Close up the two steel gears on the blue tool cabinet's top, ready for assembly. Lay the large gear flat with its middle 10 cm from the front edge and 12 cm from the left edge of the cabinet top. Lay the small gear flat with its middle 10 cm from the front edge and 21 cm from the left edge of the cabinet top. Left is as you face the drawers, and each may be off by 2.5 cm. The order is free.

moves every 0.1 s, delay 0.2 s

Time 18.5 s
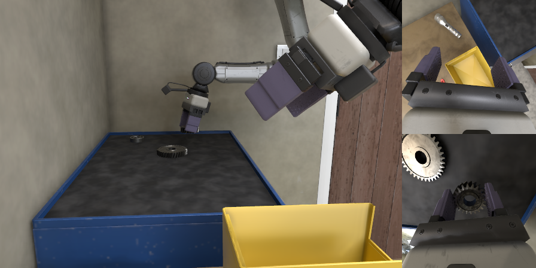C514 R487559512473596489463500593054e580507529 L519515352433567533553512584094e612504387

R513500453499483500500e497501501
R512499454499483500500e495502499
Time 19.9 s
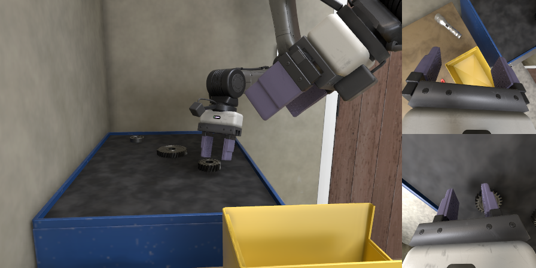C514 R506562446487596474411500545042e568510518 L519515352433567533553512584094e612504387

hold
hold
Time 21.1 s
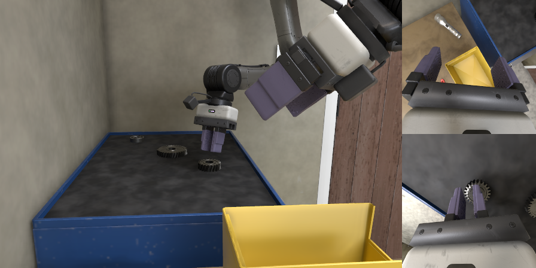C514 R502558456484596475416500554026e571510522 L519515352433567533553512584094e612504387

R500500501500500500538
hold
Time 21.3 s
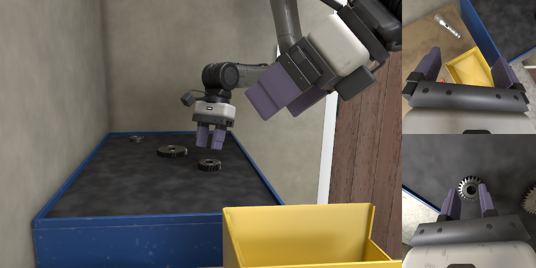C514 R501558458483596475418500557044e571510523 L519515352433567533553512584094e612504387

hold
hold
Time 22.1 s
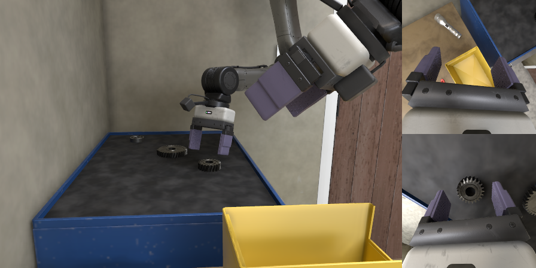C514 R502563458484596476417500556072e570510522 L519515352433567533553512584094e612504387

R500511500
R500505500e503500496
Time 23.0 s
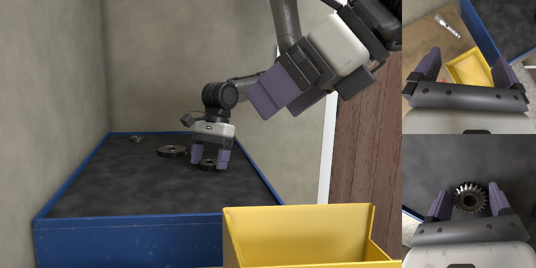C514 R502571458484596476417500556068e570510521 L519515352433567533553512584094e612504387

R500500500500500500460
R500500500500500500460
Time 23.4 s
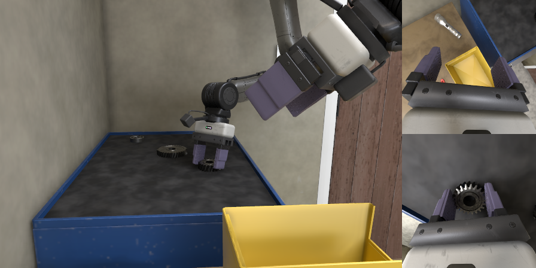C514 R502570458483596476417500556054e570510521 L519515352433567533553512584094e612504387

R501487497500500500490
R505484486500496500500
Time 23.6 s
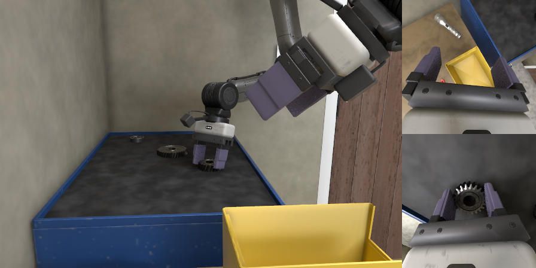C514 R502569458484596476417500556054e571510521 L519515352433567533553512584094e612504387

R509485474500492500500e493501495
R510493470500492500500e488502494
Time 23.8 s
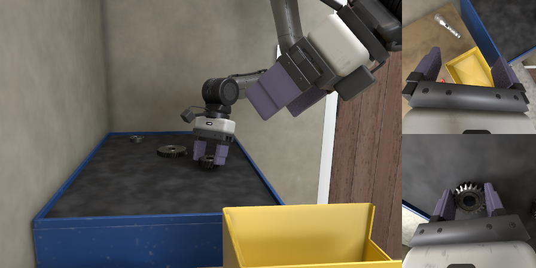C514 R503566456484596476416500554054e571510519 L519515353433567533553512584094e612504387

R509503473500492500500
R507511481
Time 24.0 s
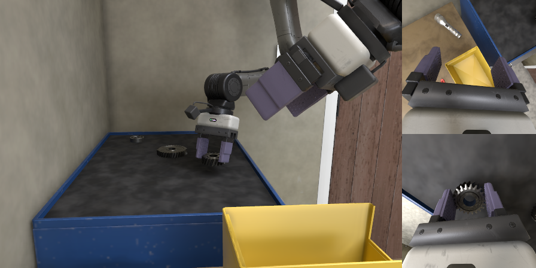C514 R505564449486596475413499549054e569510518 L519515352433567533553512584094e612504387

R504515491499498500500
R501513497
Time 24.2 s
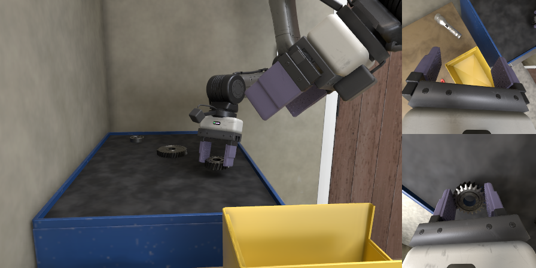C514 R507567444487596474411500545054e567510516 L519515352433567533553512584094e612504387

R500508500
hold
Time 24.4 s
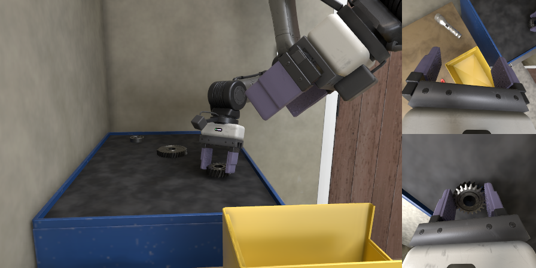C514 R507570444487596474410500544054e567511515 L519515353433567533553512584094e612504387

hold
hold
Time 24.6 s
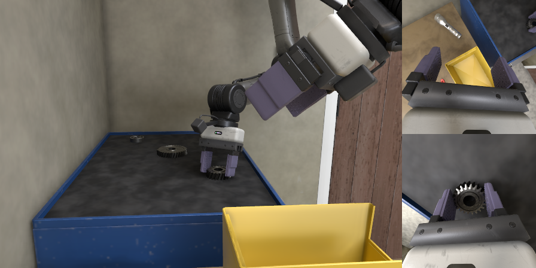C514 R507570443487596473410500544054e567510515 L519515352433567533553512584094e612504387

hold
R500501500500501500540e496501503
Re493502505
hold
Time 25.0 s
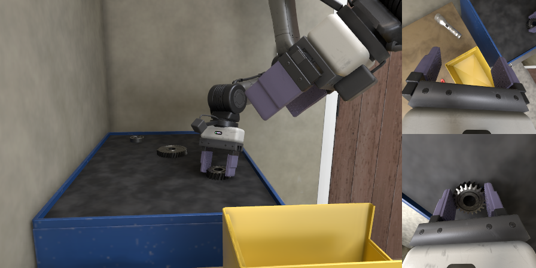C514 R507570444487595473410500545054e566511516 L519515352433567533553512584094e612504387

hold
R500501500
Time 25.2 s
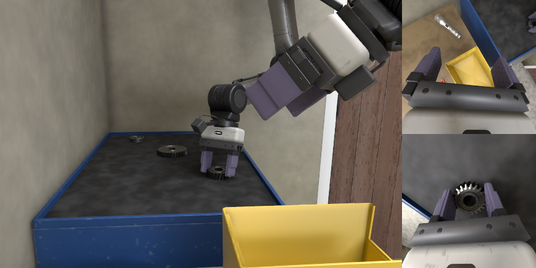C514 R507570443487595474411500545054e565511517 L519515352433567533553512584094e612504387

R500499500
R500492501
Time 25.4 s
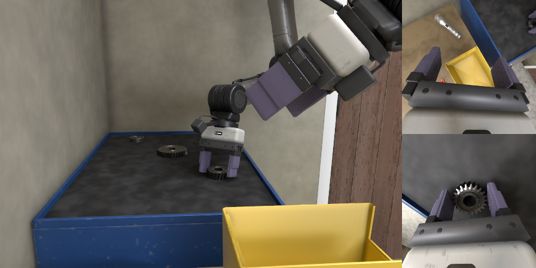C514 R507571443487596474411500545071e565511517 L519515352433567533553512584094e612504387

R499482502500501500500
R495471506500503500500e504499503
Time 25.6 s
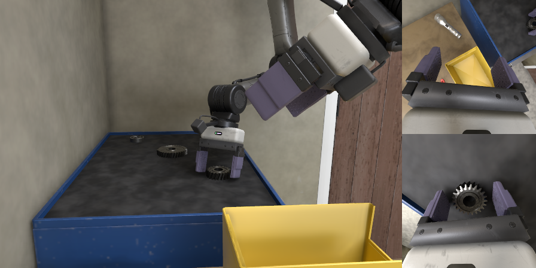C514 R507570444487596474411500545089e566511517 L519515352433567533553512584094e612504387

R491464513500505500500e503500506
R482473525500507500500e503500508
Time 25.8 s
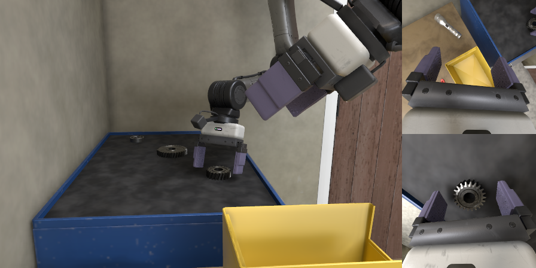C514 R507565444486595474411500546094e567511517 L519515352433567533553512584094e612504387

R476486536500509500500e503500508
R472495541500510500500e501501509
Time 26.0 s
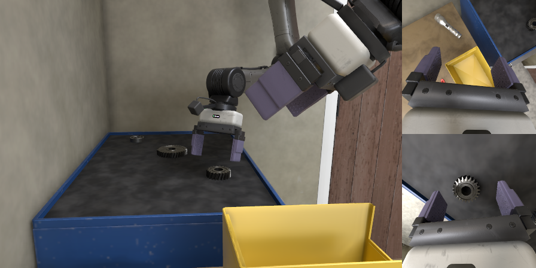C514 R504557448485595474413500550094e568511519 L519515352433567533553512584094e612504387

R471499542500510500500e503500502
R472500542500511500500
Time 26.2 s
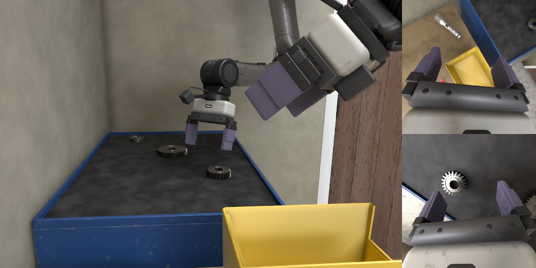C514 R498555456483595475417500556094e568511521 L519515352433567533553512584094e612504387

R473500541500511500500
R471500543501510500500
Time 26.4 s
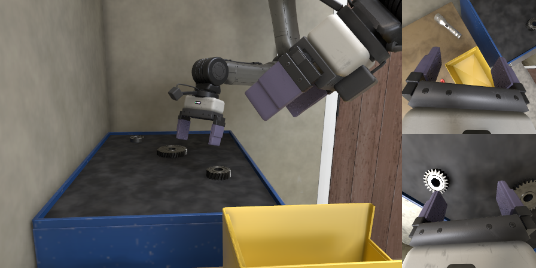C514 R491555466482595476422500563094e568511521 L519515352433567533553512584094e612504387

R471500542501510501500e493501500
R475501537500508501500e494501498
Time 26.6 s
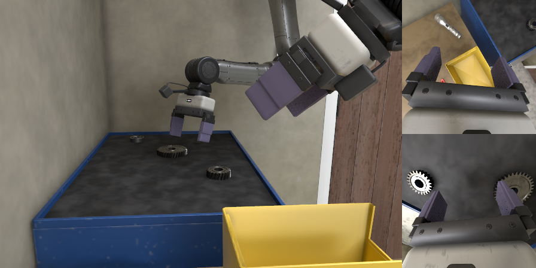C514 R485555475480595478427501569094e566511524 L519515352433567533553512584094e612504387

R481504529500506500500e491502504
R486506520500504500500
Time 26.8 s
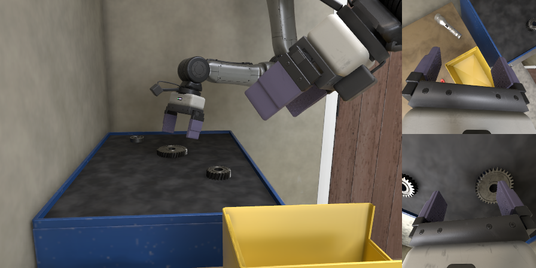C514 R479555484478595480433500574094e565511523 L519515352433567533553512584094e612504387

R493508510
R498506503
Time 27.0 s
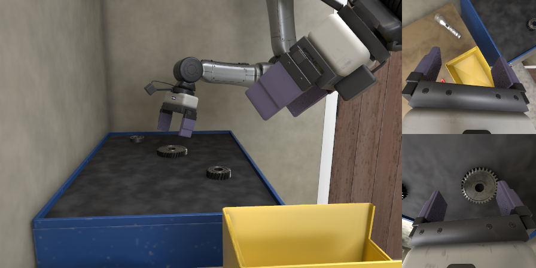C514 R475556490477595480435500576094e563512525 L519515352433567533553512584094e612504387

hold
hold
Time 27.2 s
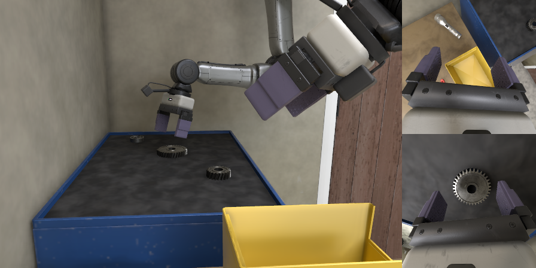C514 R474558491477595480436501577094e562512525 L519515352433567533553512584094e612504387

R500500500
R500501500
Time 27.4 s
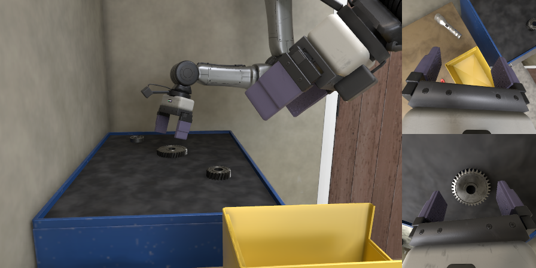C514 R474558491477595480436500577094e562512525 L519515352433567533553512584094e612504387

R500509500
R500517500
R500523500
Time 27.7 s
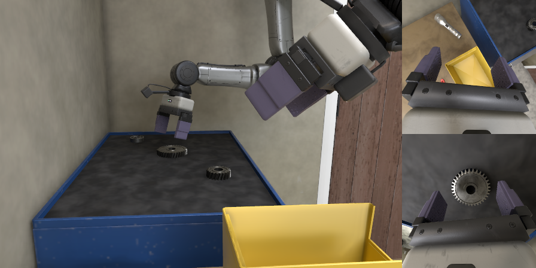C514 R474559491477595480436500577094e562512525 L519515352433567533553512584094e612504387

R500524500
R500518500e498500502
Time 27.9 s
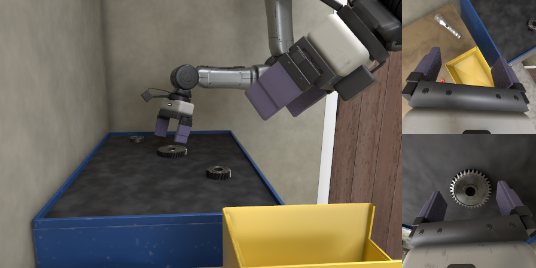C514 R474563491477595480436500577094e562512525 L519515352433567533553512584094e612504387

R500511500e498500502
Re499500501
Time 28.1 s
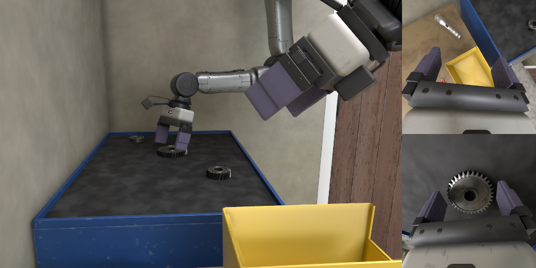C514 R474568491477595480436500577094e561512525 L519515352433567533553512584094e612504387

R500501500
R500500500
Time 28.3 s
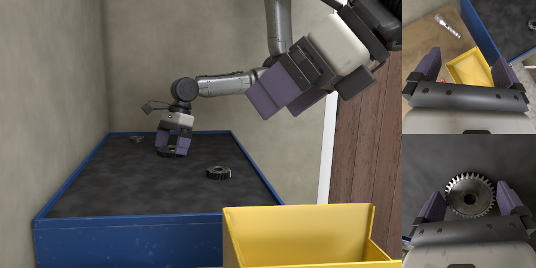C514 R474570491477595480436500577094e561512525 L519515352433567533553512584094e612504387

hold
R500500500501500500460
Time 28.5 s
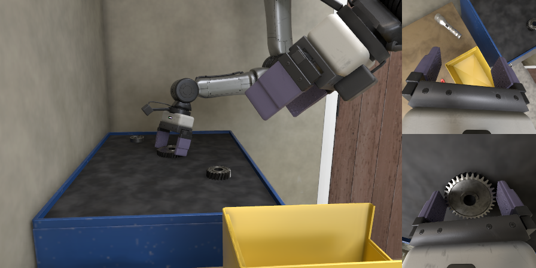C514 R474570491477595480436500577094e561512525 L519515352433567533553512584094e612504387

R500500500501500500460
R500500500500500500460
hold
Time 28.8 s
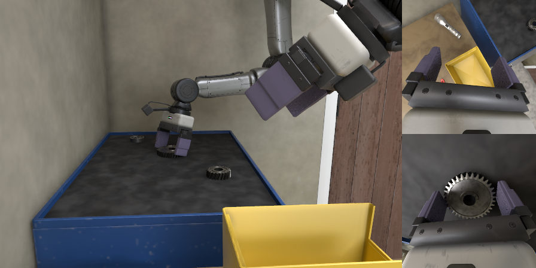C514 R474570491477595481436500577094e561512525 L519515352433567533553512584094e612504387

R500500500500500500460
R500500500500501500490
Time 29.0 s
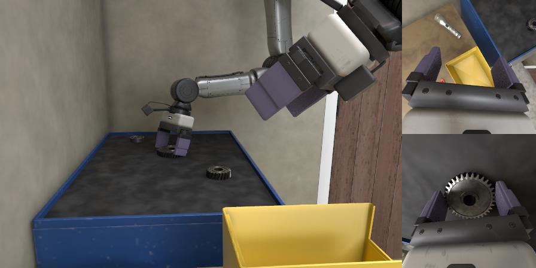C514 R474570491477595481436500577085e561512525 L519515352433567533553512584094e612504387

R500499500500500500490
R500491500500500500490
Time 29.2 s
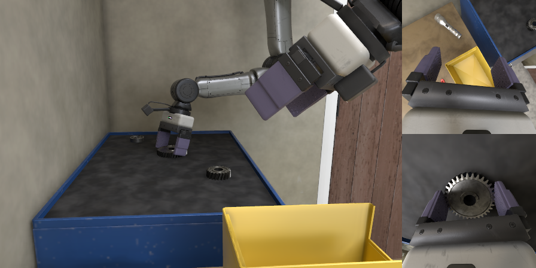C514 R474570491477595481436500577084e561512525 L519515352433567533553512584094e612504387

R501482498
R505475487500496501500
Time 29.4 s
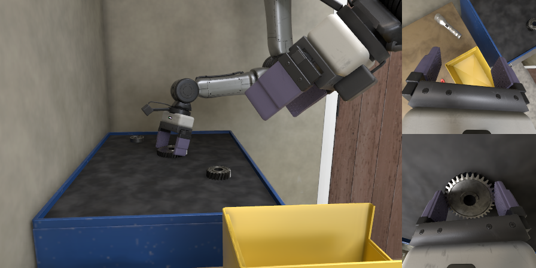C514 R474570491477595481436500577084e561512525 L519515352433567533553512584094e612504387

R511473475500492500500e506499496
R517482465500488500500e505499494
